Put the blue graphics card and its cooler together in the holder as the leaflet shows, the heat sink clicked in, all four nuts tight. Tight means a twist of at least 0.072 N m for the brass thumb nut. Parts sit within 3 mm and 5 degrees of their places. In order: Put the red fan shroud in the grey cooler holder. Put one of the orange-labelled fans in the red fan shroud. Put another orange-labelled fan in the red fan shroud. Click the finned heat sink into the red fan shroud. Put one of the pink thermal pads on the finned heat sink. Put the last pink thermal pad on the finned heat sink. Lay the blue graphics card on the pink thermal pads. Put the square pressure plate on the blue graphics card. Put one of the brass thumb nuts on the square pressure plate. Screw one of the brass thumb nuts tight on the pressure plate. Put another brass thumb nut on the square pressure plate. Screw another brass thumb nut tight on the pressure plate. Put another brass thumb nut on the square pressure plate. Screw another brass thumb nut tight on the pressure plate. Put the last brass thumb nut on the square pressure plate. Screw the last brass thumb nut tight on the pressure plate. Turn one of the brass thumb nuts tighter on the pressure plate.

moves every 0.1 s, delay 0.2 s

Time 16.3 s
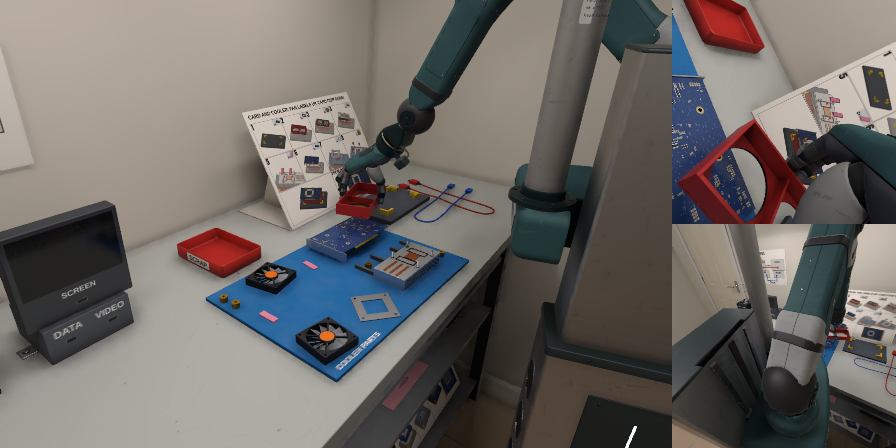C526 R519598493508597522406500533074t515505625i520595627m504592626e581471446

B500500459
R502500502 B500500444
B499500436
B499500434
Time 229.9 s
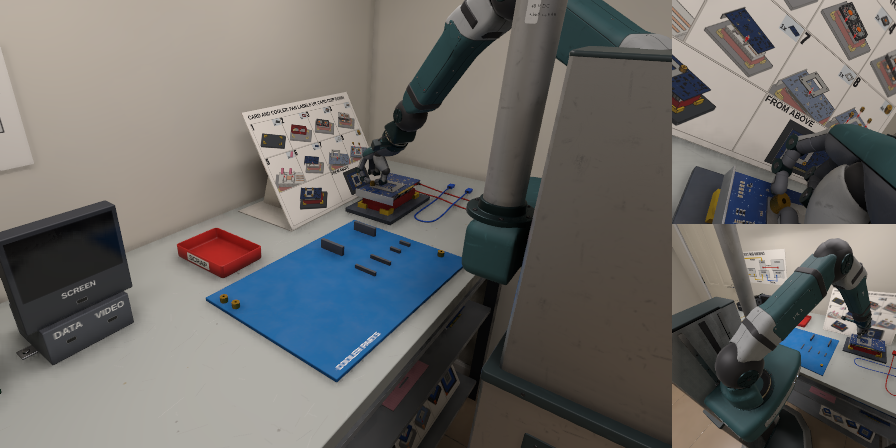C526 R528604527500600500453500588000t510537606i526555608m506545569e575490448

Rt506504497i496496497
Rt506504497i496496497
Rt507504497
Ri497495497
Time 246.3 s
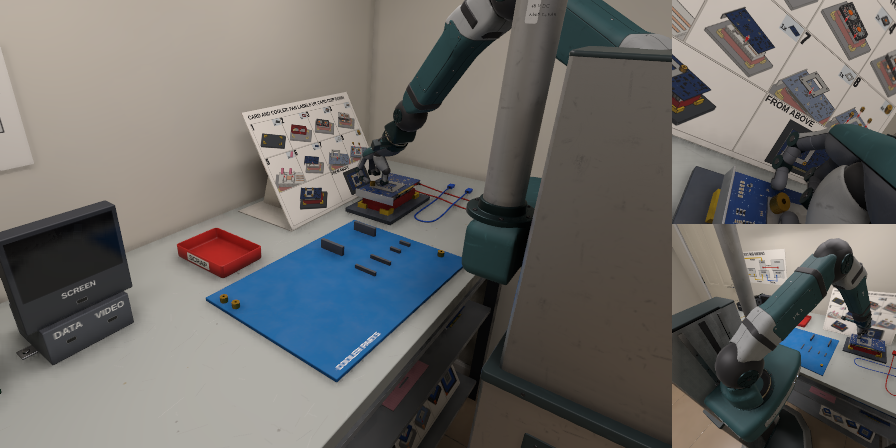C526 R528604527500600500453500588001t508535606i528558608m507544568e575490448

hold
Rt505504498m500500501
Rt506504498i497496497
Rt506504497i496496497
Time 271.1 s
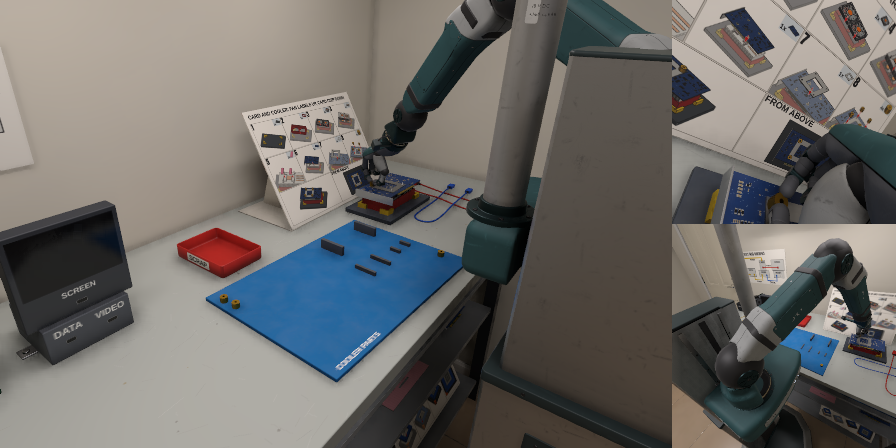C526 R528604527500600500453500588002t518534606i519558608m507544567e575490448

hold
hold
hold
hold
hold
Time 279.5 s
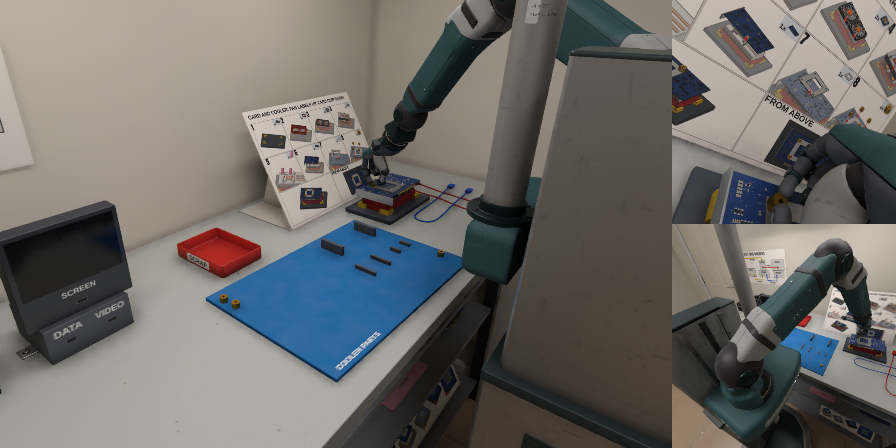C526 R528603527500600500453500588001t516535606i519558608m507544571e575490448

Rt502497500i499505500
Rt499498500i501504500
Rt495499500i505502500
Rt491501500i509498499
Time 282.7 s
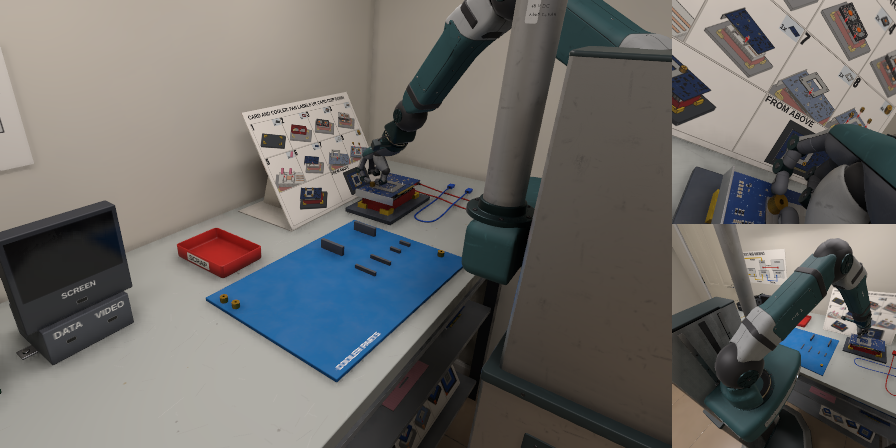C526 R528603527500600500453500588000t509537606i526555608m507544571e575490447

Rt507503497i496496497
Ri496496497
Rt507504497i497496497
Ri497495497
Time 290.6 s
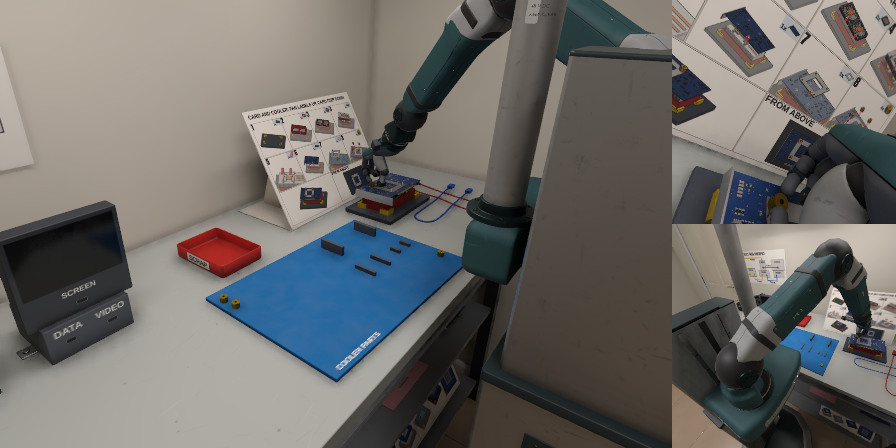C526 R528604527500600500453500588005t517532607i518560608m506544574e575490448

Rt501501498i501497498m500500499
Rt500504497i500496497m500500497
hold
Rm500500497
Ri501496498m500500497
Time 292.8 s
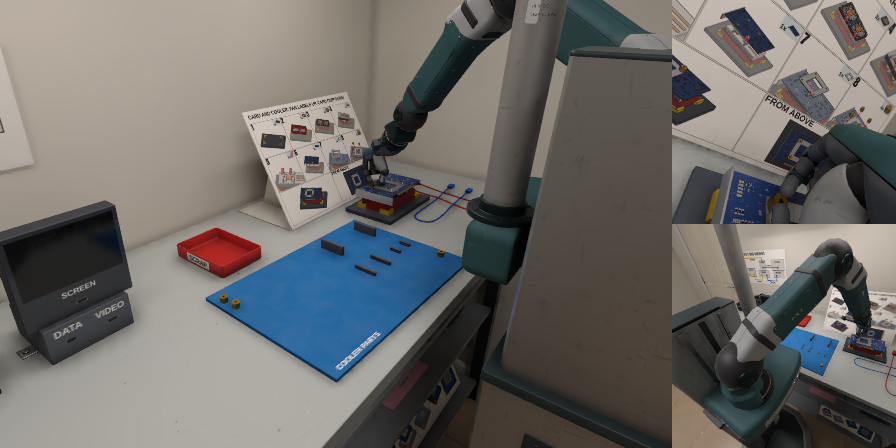C526 R528604527500600500453500588003t517534606i518559608m506544563e575490448

Rt490501500i508497500
Rt492502500i506496500m500500502
Rt497503500i502495500
Rt502506499i498494499
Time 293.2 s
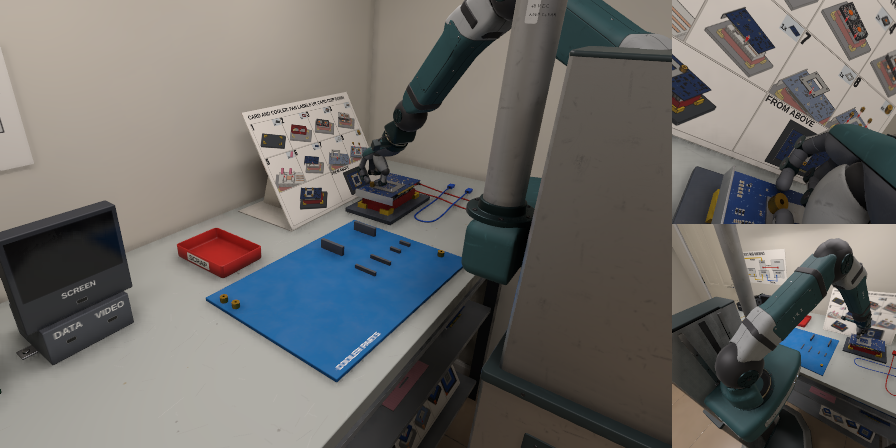C526 R528604527500600500453500588005t511533606i525561608m506544567e575491448

Rt505508499i496493498m500500501
Rt505505499
Rt505504499i497496498
Rm500500501
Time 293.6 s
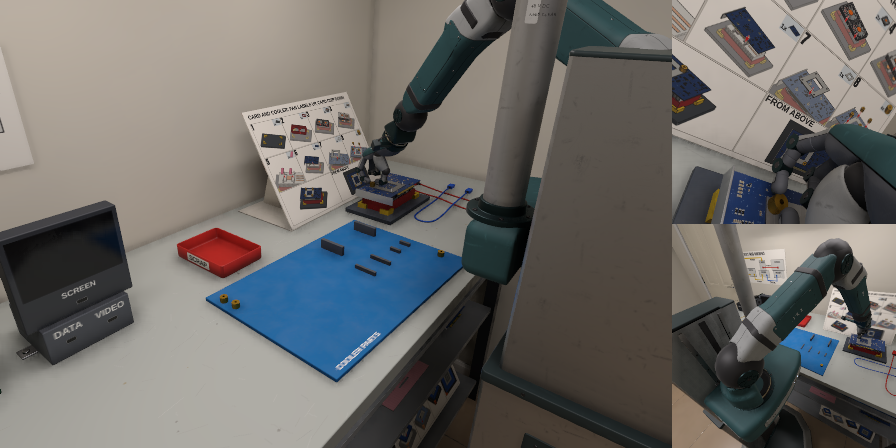C526 R528604527500600500453500588000t509537606i526555608m506544568e575490448

Rt506503498i496496497
Rt507503497i496496497
Rt508503497i496496497
Rt508504497i497496497
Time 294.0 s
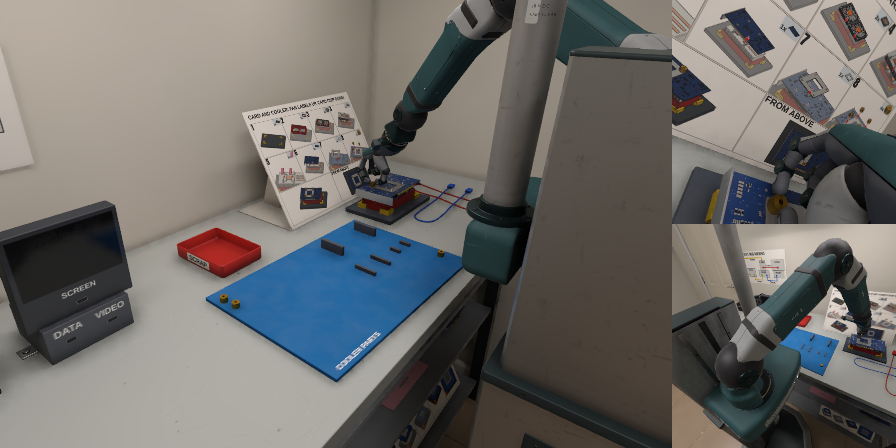C526 R528603527500600500453500588000t510537606i525556608m506544569e575490447

Ri497495497
Rt506505497i498495497
Rt504499500i498500500
Rt505498499i499504499
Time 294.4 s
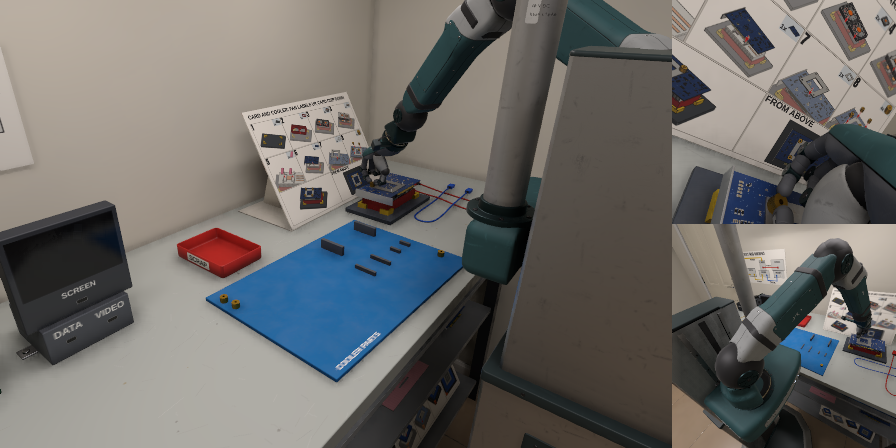C526 R528604527500600500453500588001t514535606i520558608m506544569e575490448

Rt504497499i499505499
Rt500498500i502504500
Rt494499500i506501500
Rt490501500i509498500
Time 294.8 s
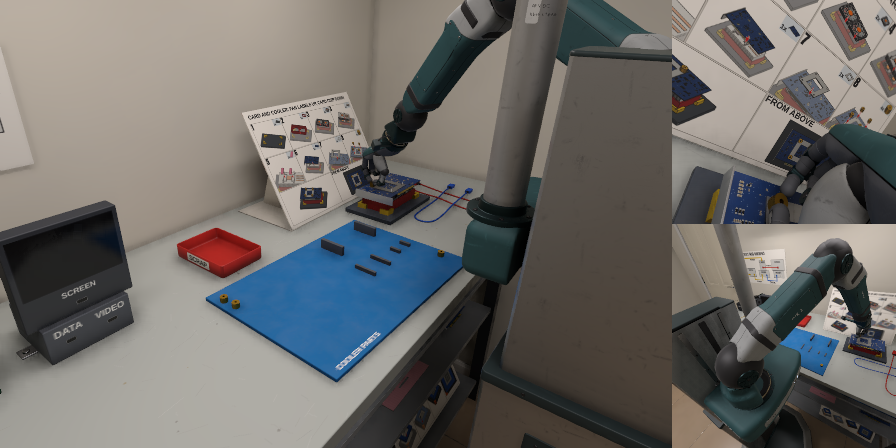C526 R528604527500600500453500588005t518533605i518561607m506544569e575490447

Rt490502500i509496500
Rt494503500i504495500
Rt500505500i500494499
Rt504507499i496493498
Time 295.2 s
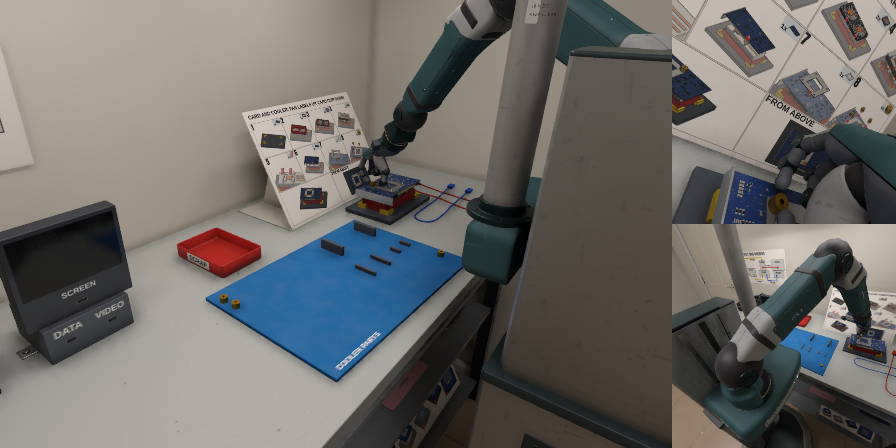C526 R528604527500600500453500588005t510533605i527561608m506544569e575491448

Rt505507499i496493498
Rt505504499
Ri497496498
Rt506503498i496496497
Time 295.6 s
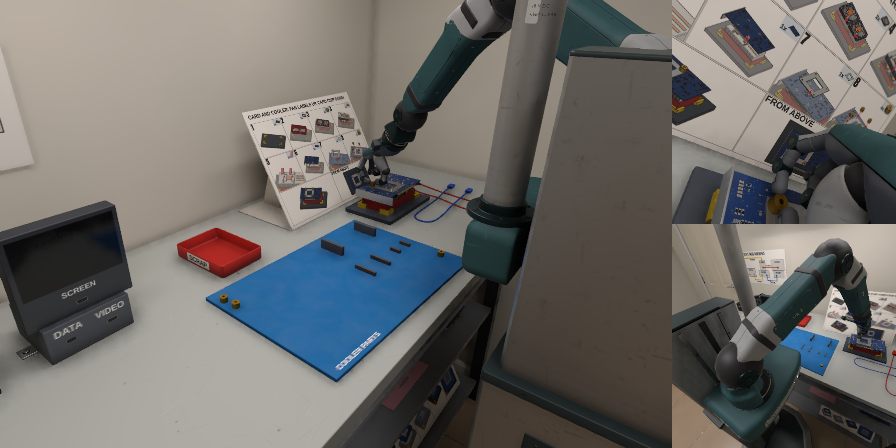C526 R528603527500600500453500588000t509537606i526555608m506544569e575490447

Rt506503497i495497497
Rt507504497
Rt507504497i496496497
Rt507505497
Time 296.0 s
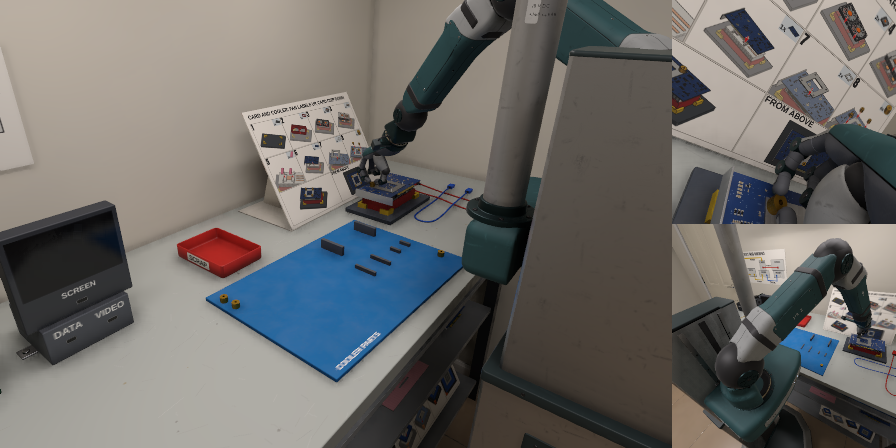C526 R528603527500600500453500588000t511536606i524556608m506544569e575490447

Rt507505497i498495497
hold
Rt505502498i500497498
Rt505499499i500502499
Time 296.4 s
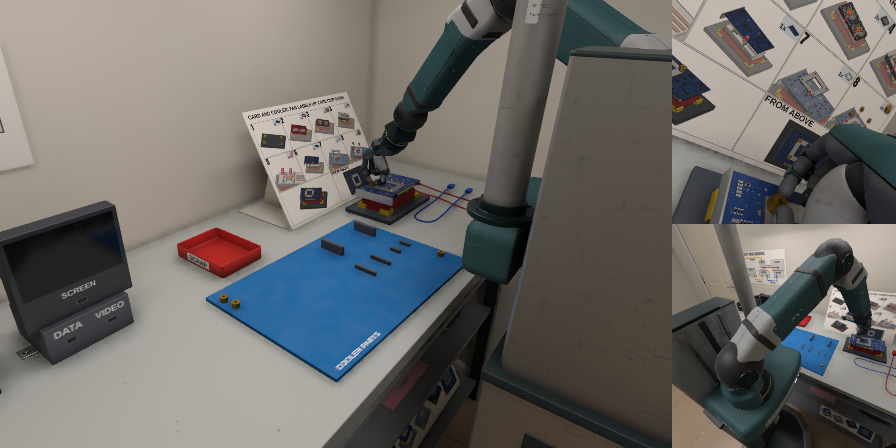C526 R528604527500600500453500588001t514535606i519558608m506544569e575490448

Rt504497500i499505500
hold
Ri500503500
Rt500499500
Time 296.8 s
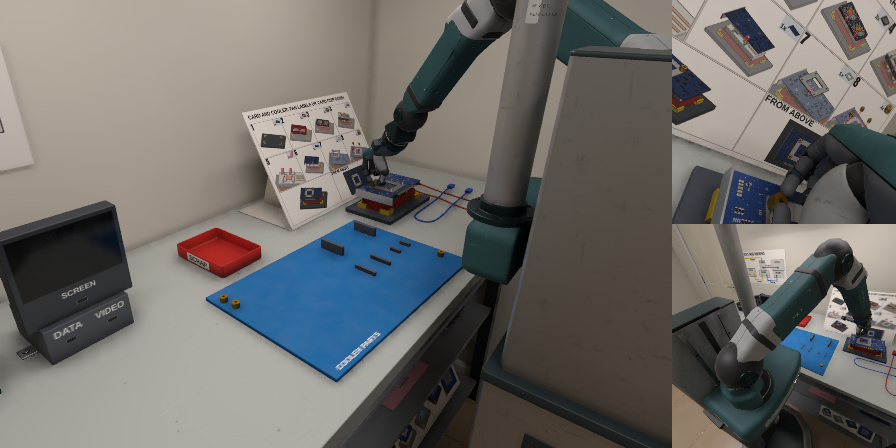C526 R528604527500600500453500588003t518534605i518560607m506544569e575490447

Rt499500500
Rt500500501
Rt499499500i499501500m500500503
Rt499498500m500500505
hold
R500493500t499496500i499503500m500500502
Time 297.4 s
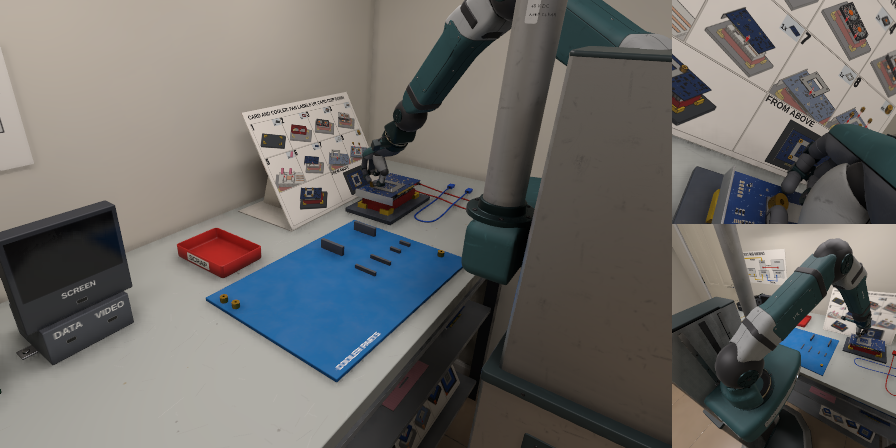C526 R528604527500600500453500588007t518532606i518563607m506544570e575491448

R500482500i500503500
R500474500
R500473500i500501500
R500480500
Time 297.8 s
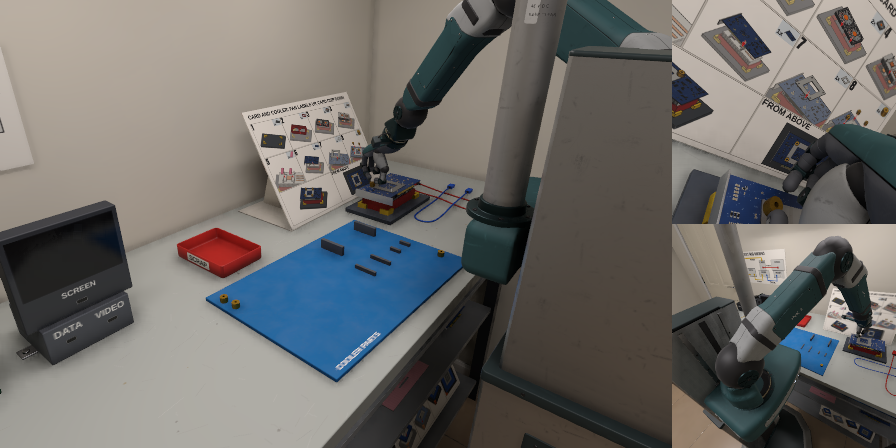C526 R528601527500600500453500588012t517528606i517566608m506544574e576489447

hold
hold
R500500500
hold
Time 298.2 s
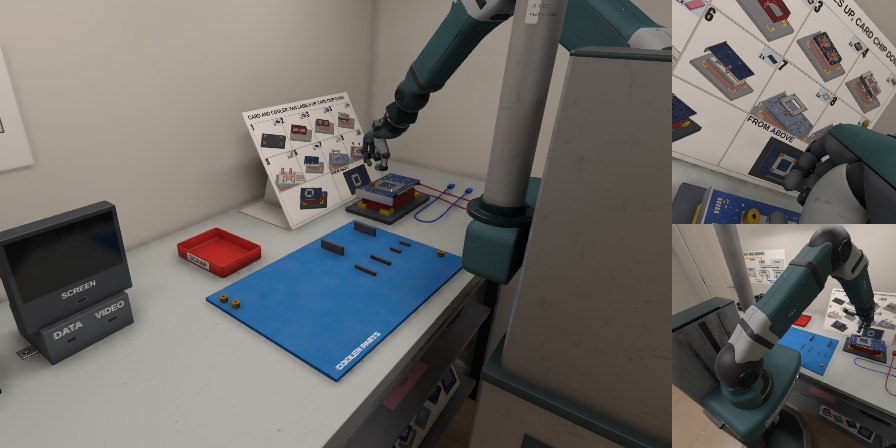C526 R528593527500600500453500588013t517527606i517567608m506544574e577484444

B498500500
B494500500
B488500500
B482500500
B475500500
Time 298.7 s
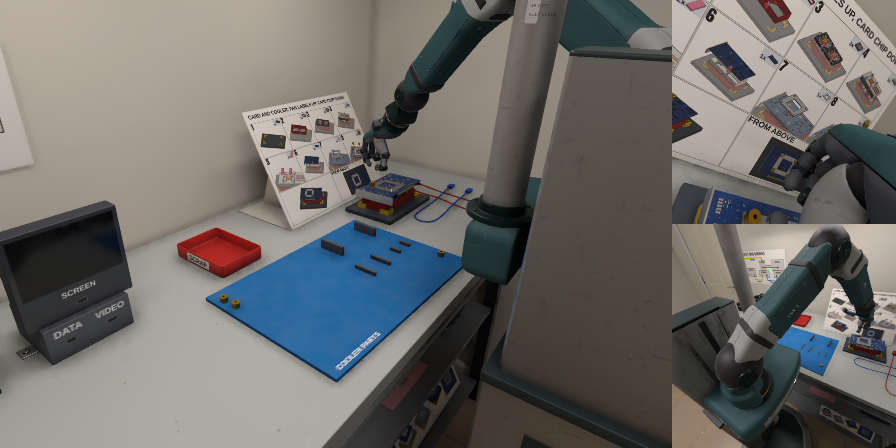C526 R527593527500600500453500588013t517527606i517567608m506544574e577484443

B469500500
B463500500
B457500500
B452500500
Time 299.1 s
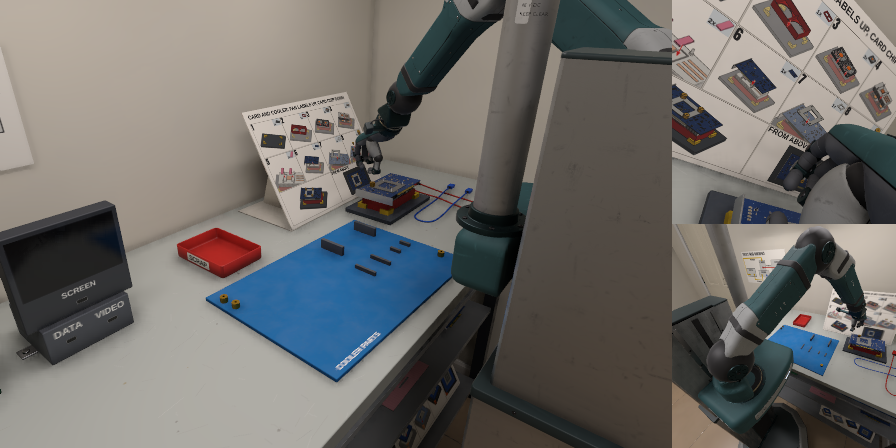C526 R521593519500600500453500588013t517527606i517567608m506544574e571484435

B447500500
B442500500
B438500500
B434500500
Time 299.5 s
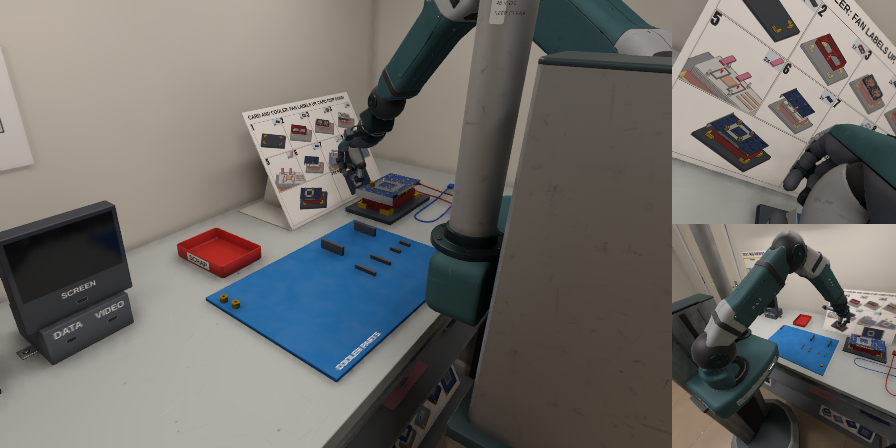C526 R510593504500600500453500588013t517527606i517567608m506544574e559484420

B431500500
B428500500
B426500500
B425500500
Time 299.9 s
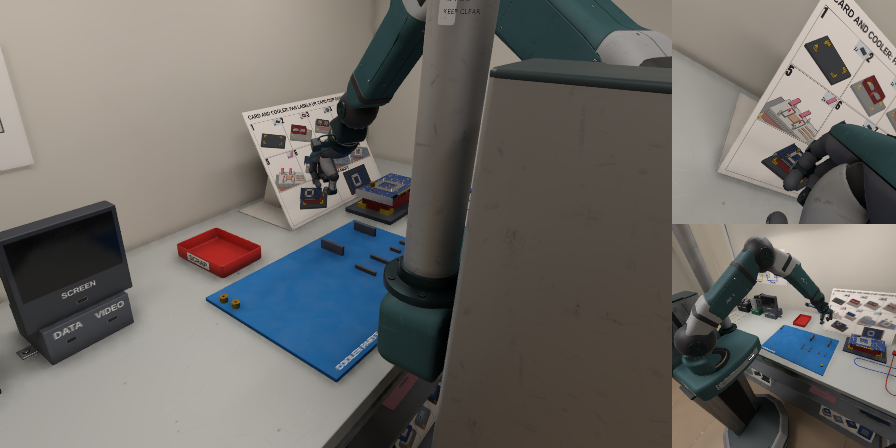C526 R493593482500600500453500588013t517527606i517567608m506544574e543484398

B424500500
B422500500
B422500500
B423500500
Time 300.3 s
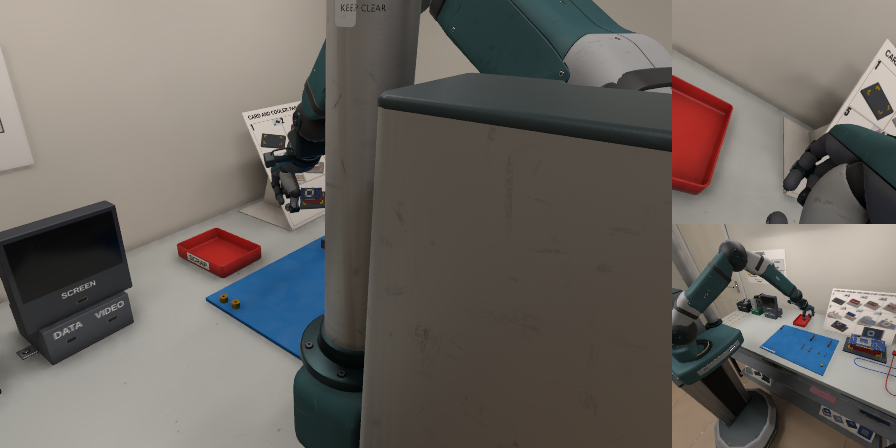C526 R475593457500600500453500588013t517527606i517567608m506544574e524484374

B425500500
B427500500
B429500500
B431500500
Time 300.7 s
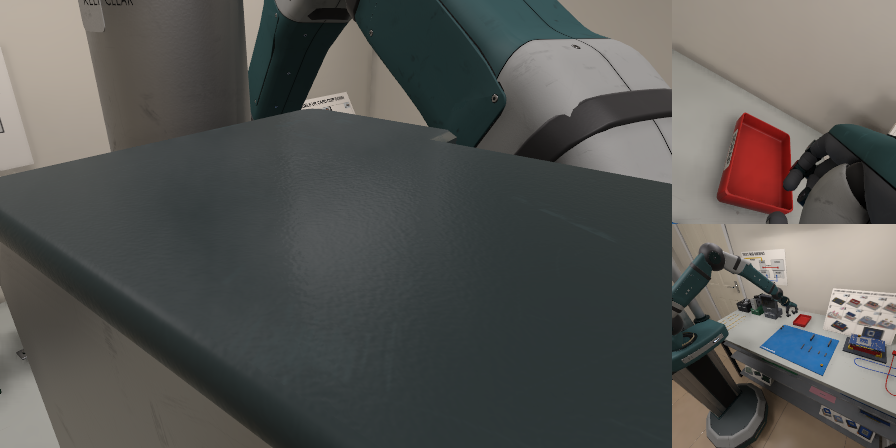C526 R455593431500600500453500588013t517527606i517567608m506544574e505484348

B435500500
B439500500
B443500500
B447500500
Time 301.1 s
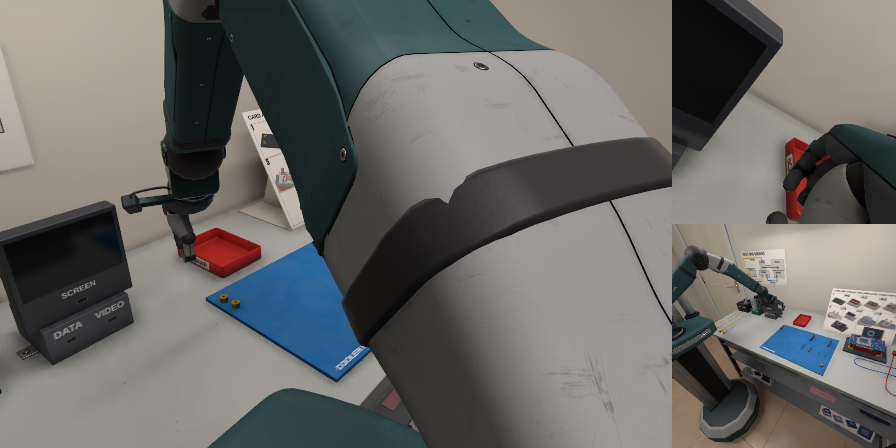C526 R438592408500600500453500588013t517527606i517567608m506544574e488484325

B452500500
B457500500
B464500500
B469500500
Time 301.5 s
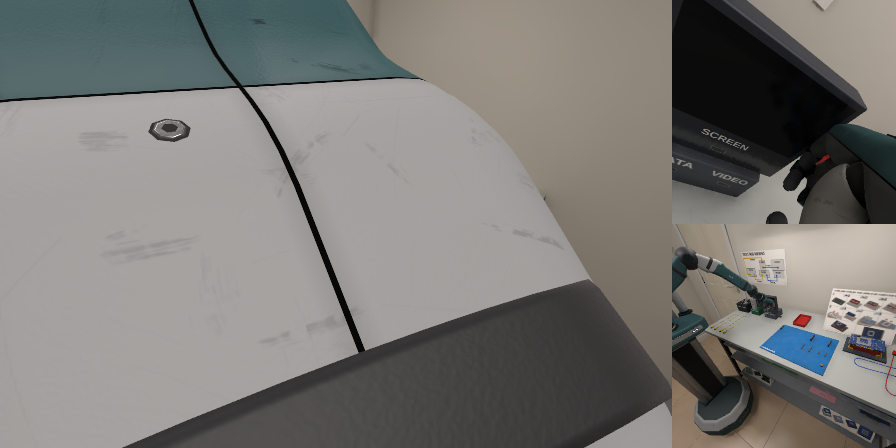C526 R425592390500600500453500588013t517527606i517567608m506544574e474484307

B476500500
B482500500
B489500500
B495500500
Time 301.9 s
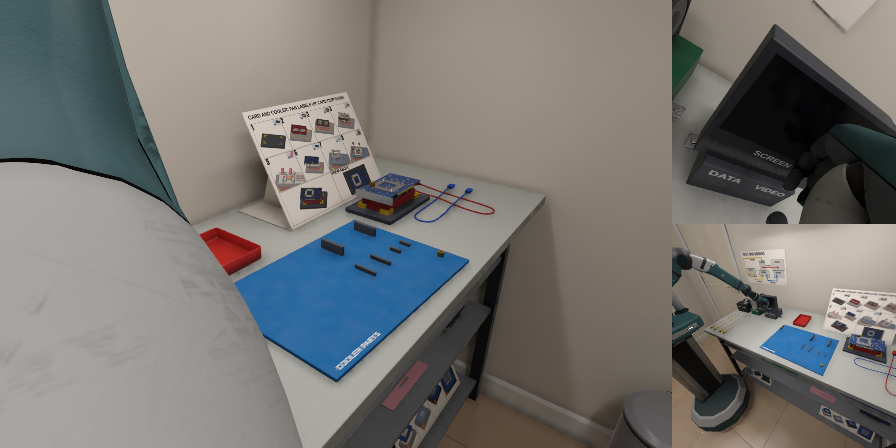C526 R417593380500600500453500588013t517527606i517567608m506544574e466484296

hold
hold
R511500507500502500500
R522501515500504500500
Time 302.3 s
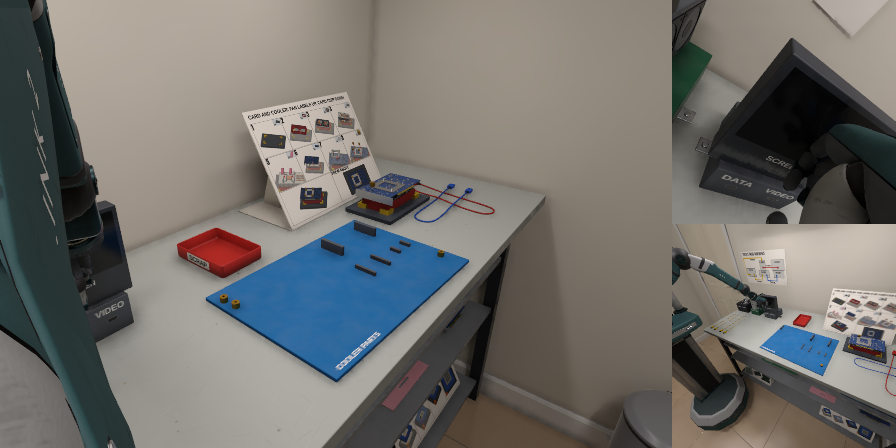C526 R415593378500600500453500588013t517527606i517567608m506544574e464484294

R533502524500507500500
R540502529500508500500
R544502532500509500500
R545503532500509500500
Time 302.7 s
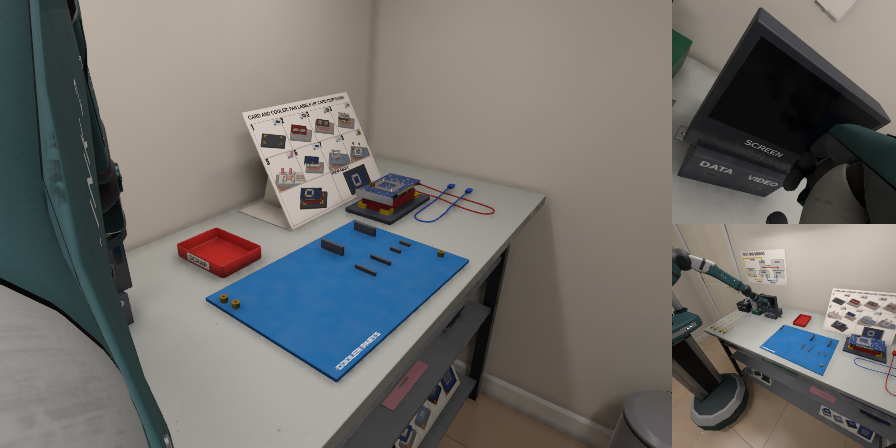C526 R423593383500600500458500591013t517527606i517567608m506544574e468485297

R546502533500509500500
R546502533500508500500
R545502532501508500500
R542503529501507500500
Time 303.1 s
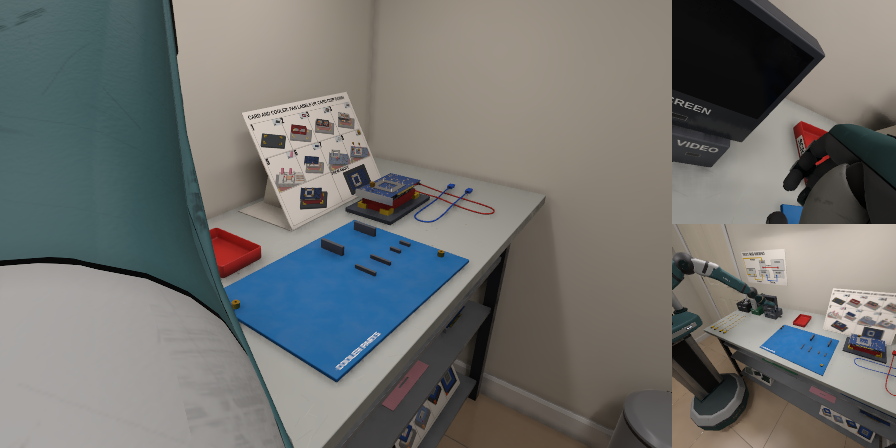C526 R440594396500600499470501595013t517527606i517567608m506544574e475490303

R534502523500505500500
R525501517500504500500
R515500509
hold
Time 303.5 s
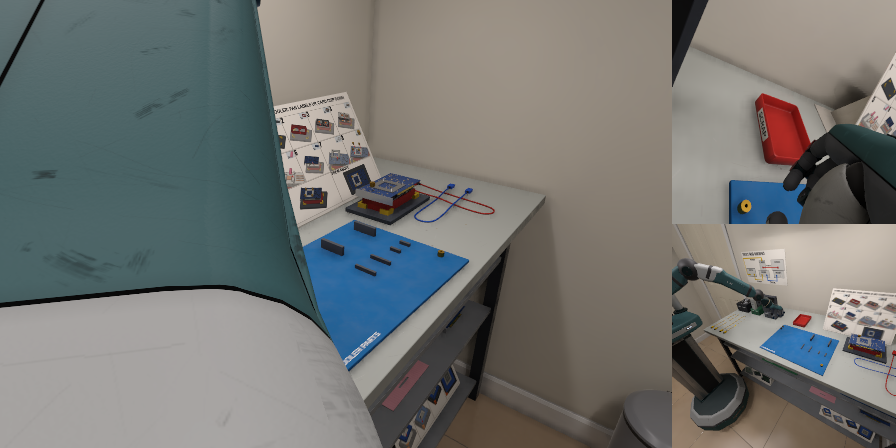C526 R457595408500600499479501598013t517527606i517567608m506544574e482496308

hold
hold
R501513500
R500526500
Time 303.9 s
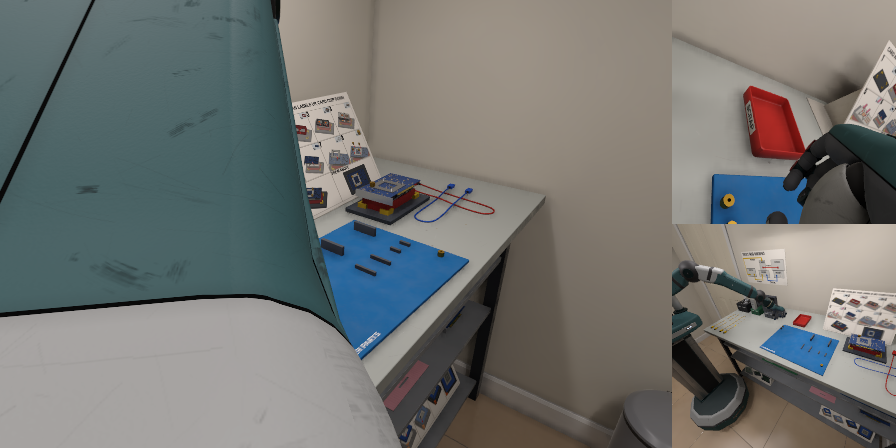C526 R460595411500600500481500598013t517527606i517567608m506544574e483497309

R500536500
R500538500501500500500
R501533499
R501526499
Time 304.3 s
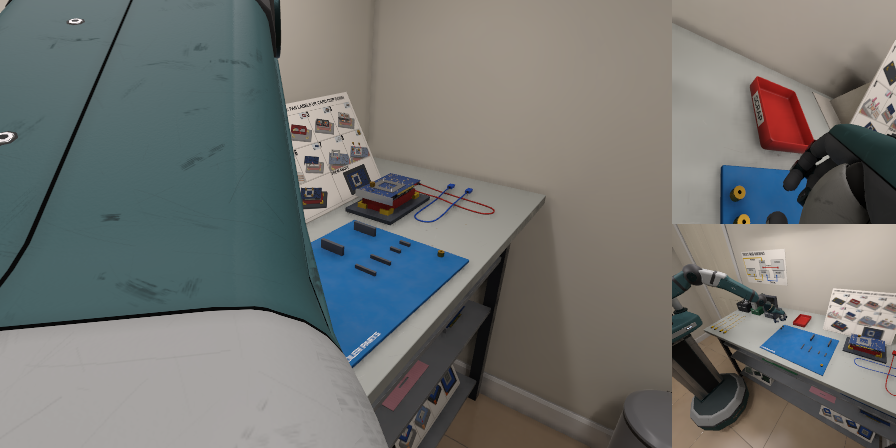C526 R460604411500600499481501598013t517527606i517567608m506544574e483503311

R500521500
R500518500
R500511500
hold
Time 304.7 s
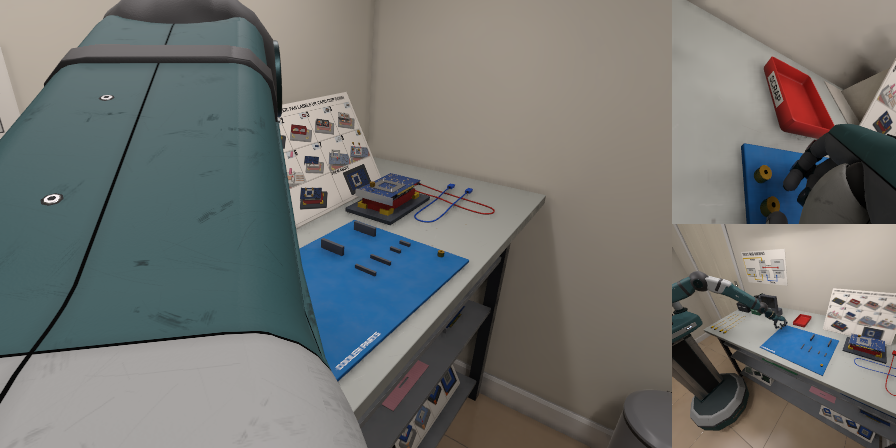C526 R460616411500600500481500598013t517527606i517567608m506544574e482510314

hold
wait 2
Rt501504500i501495500
hold
Ri500495500
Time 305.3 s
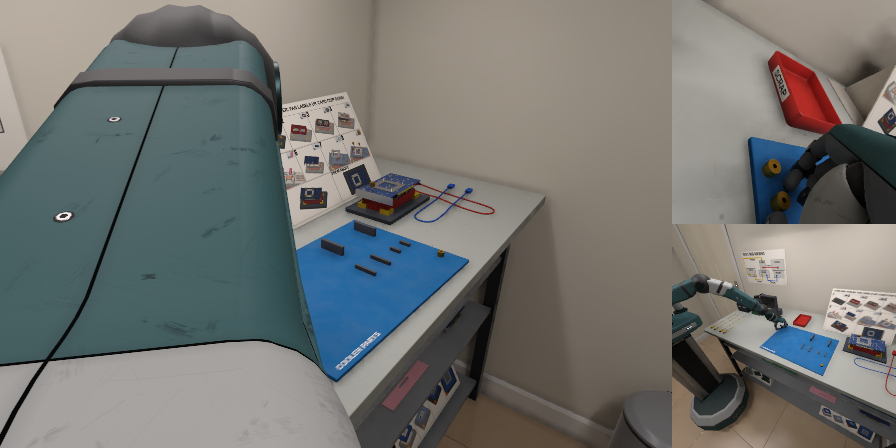C526 R460619411500600500481500598013t517527606i517567608m506544574e482512314

Rt500502500i500495500
Rt500502500i500495500
Rt500502500i501495500
Rt500503500i501495500
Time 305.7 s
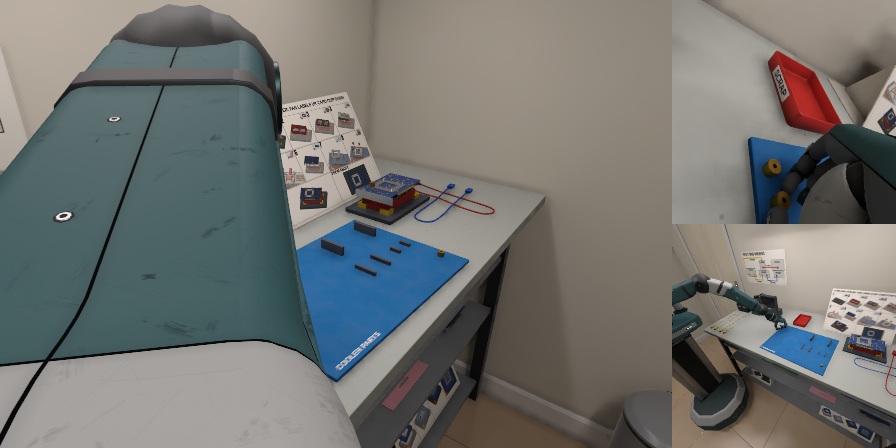C526 R460619411500600500481500598006t518531606i518562608m506543574e482512314

Rt500499500i500499499
Rt500501499i500498498m500500499
Rt500503498i500497497m500500497
hold
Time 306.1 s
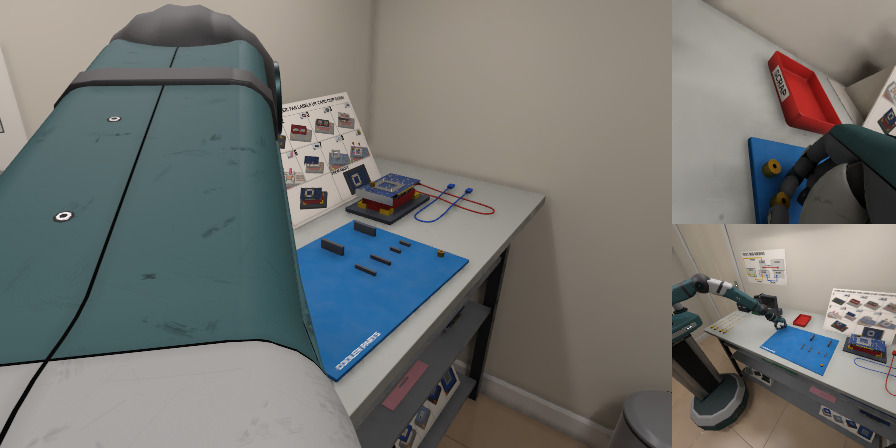C526 R460619411500600500481500598003t517533606i519558608m506543574e482512314

Rt501504499i501496499m500500497
Rm500500497
Rm500500497
Ri501495498m500500497
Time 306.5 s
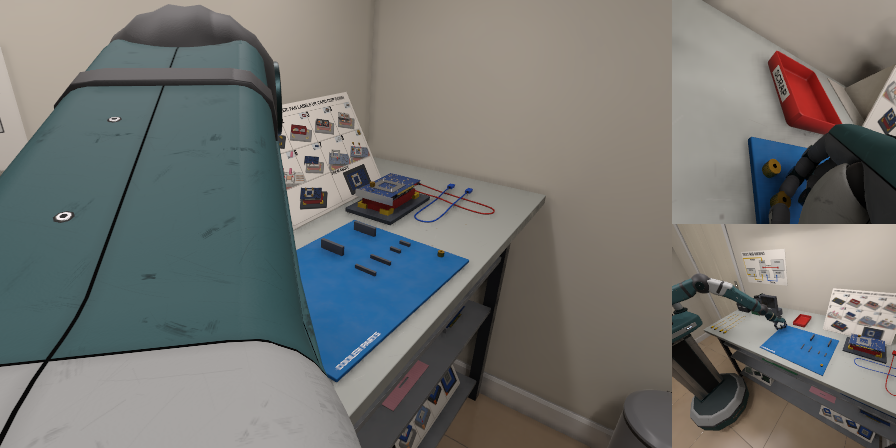C526 R460619411500600500481500598002t518534606i518558607m506544571e482512314

R500498500
R500488500m500500497
R500476500
R500467500m500500497
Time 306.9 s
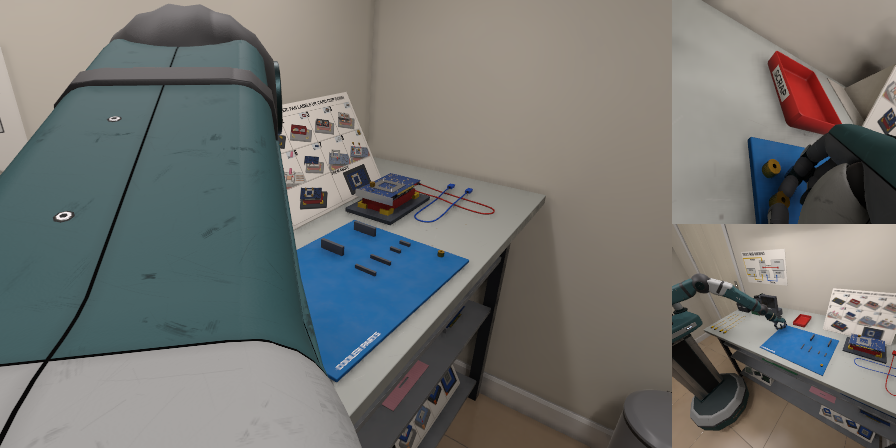C526 R460619411500600500481500598002t518534606i519557608m506544567e482512314

R500464500
R501464500
R503465499m500501499
R512469498499501500500
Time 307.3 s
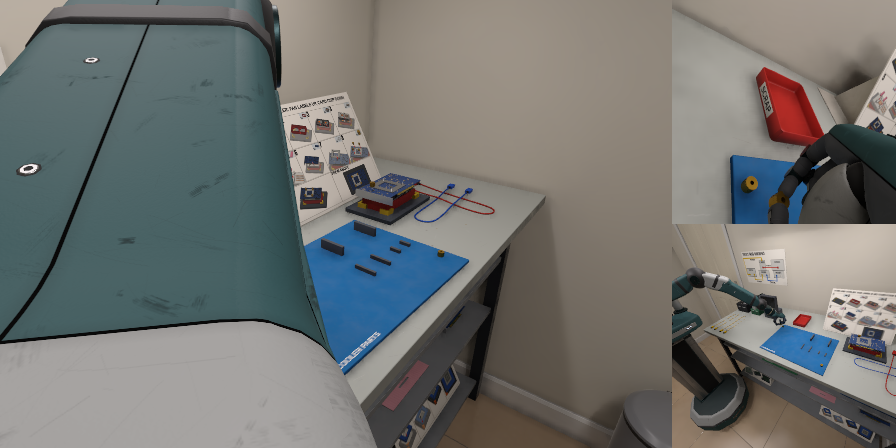C526 R460607411500600501481499598002t518534606i519557608m506544564e483504312

R523475497500503500500
R537487495500506500500
R547496494500507500500
R553501494499508500500
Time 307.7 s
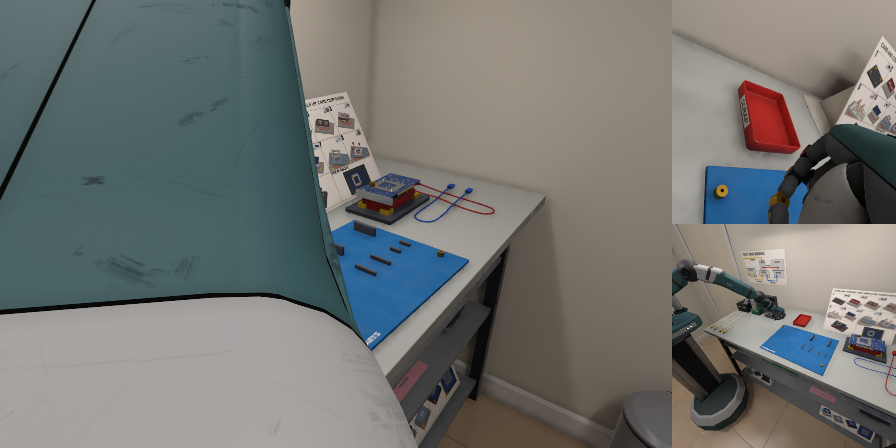C526 R465594410500600501483499599002t518534606i519557608m506545563e485495308

R556502493499509500500
R556502493500509500500
R556503492500509500500
R553503493499508500500
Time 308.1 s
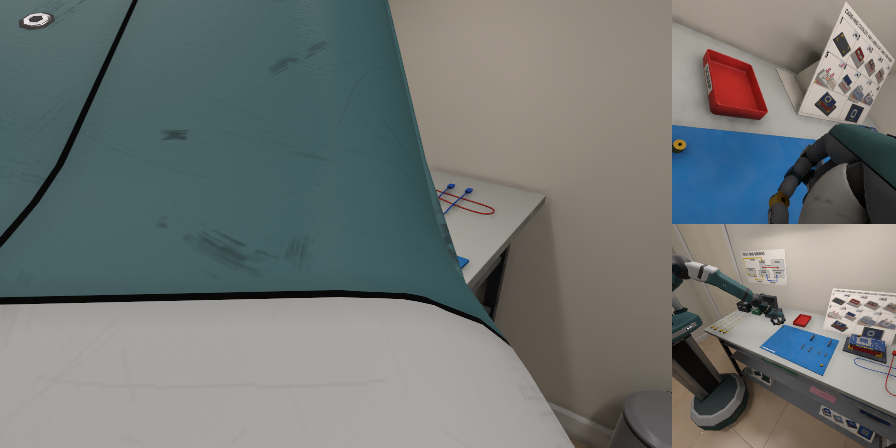C526 R485593407500600500495500600002t518534606i519557608m506545563e494490307

R550502494500508500500
R541501495500506500500
R530500496500505500500
R517500498
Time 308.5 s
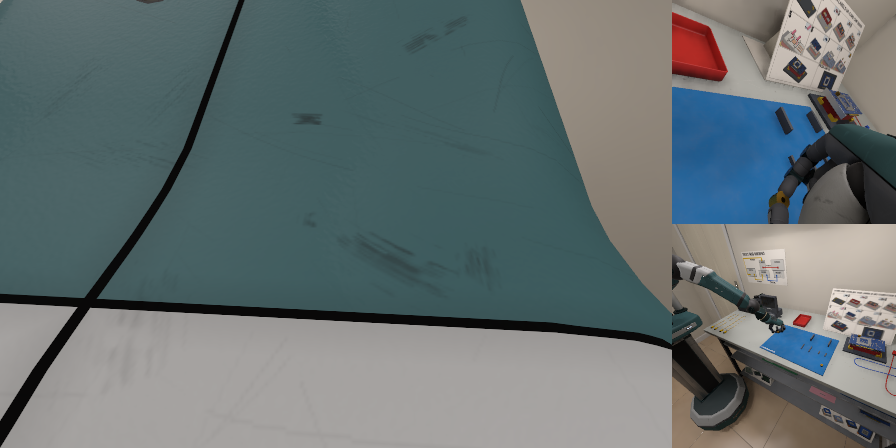C526 R507595405500600500507500600002t518534606i519557608m506545563e503489305

hold
hold
hold
B501500500
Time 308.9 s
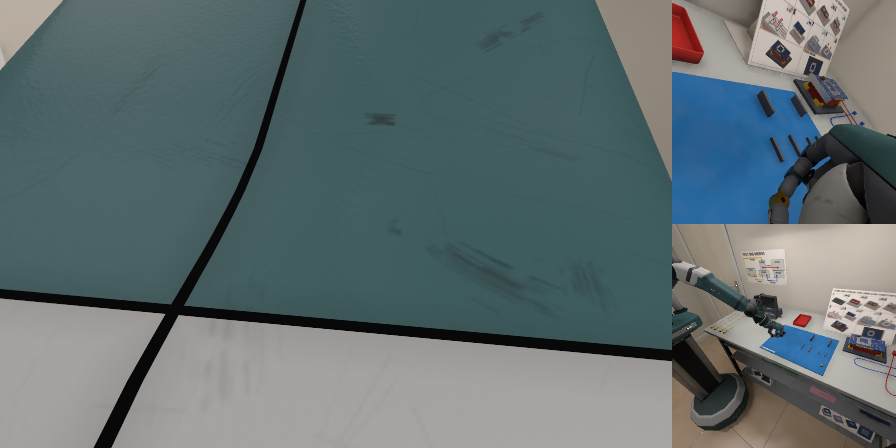C526 R515595404500600500512500599002t518534606i519557608m506545563e506489305

B506500500
B513500500
B521500500
B528500500
B535500500
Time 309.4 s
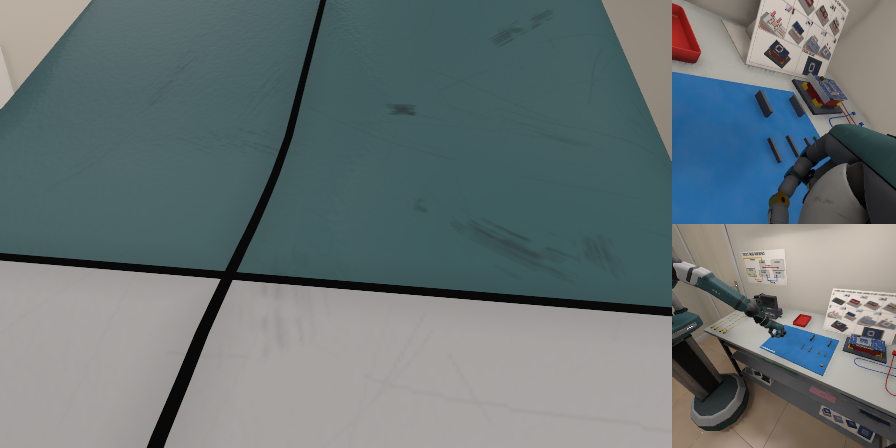C526 R516595405500600500512500599002t518534606i519557608m506545563e508489307

B542500501
B548500501
B553500501
B558500500
